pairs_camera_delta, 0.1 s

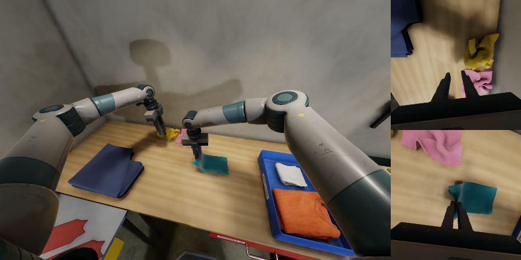R 17 153 741, 12 75 64, 98 -1 -17, 11. L -206 6 815, 17 77 62, 17 -64 75, 34. Base. Camera 679, 0 -76 -65

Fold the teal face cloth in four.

R: position x=+24 y=-10 z=-11 rotation rx=+0.4 ry=-4.5 rz=+4.4 grip=-4 | L: position x=+0 y=+1 z=+0 | base forward=+0 left=+0 turn_left=+0.0
